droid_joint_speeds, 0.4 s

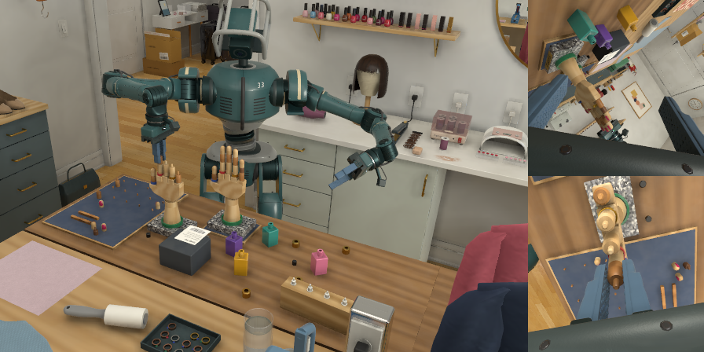R joints 112 49 -101 90 -75 96 -20, 493 -269 260, 0 1 -100, 87 -49 -1, 16. L joints 54 66 -51 80 139 -62 -123, 545 304 212, 37 -85 -38, 72 0 70, 100. Torso joints 438. Base. Camera 2016 -13 960, -89 5 -45, 4 100 3

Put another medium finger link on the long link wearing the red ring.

[0.00, 0.00, 0.00, 0.01, 0.00, 0.00, 0.00, 0.73, 0.00, 0.00, 0.00, 0.00, 0.00, 0.00, 0.00, 0.09, 0.000, 0.000, 0.000, 0.000]
